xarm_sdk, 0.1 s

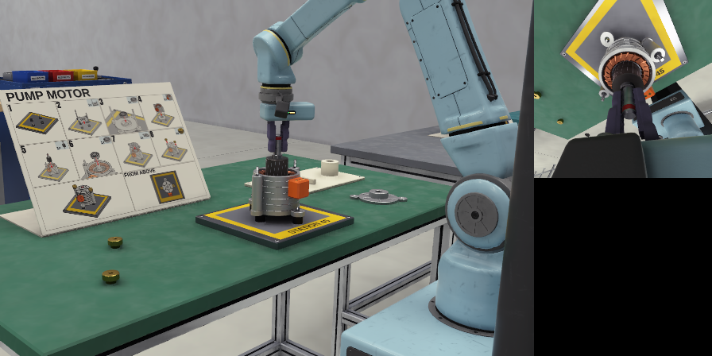R 523 -6 165, 1 0 -100, -46 -89 0, 14. Camera -304 899 382, 66 -71 -23, -73 -69 2
arm.set_servo_cartesian([522.5, -6.2, 164.7, -179.7, -0.4, -27.5])
arm.set_gripper_position(162)

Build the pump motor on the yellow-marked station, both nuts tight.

arm.set_servo_cartesian([522.5, -6.2, 160.7, -179.8, -0.4, -27.4])
arm.set_gripper_position(0)
